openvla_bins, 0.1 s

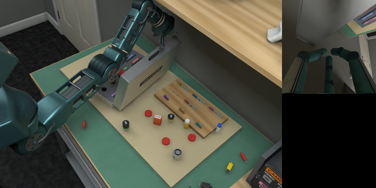R 104 -278 1267, 16 -2 99, -84 -52 13, 12, tips 0 -14 153, 12 7 152, -13 7 152. Base. Camera 1900, 1 -67 -75

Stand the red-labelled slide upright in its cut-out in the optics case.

138 132 122 144 127 149 21 128 128 128 128 128 128 128 128 128 128 128 128
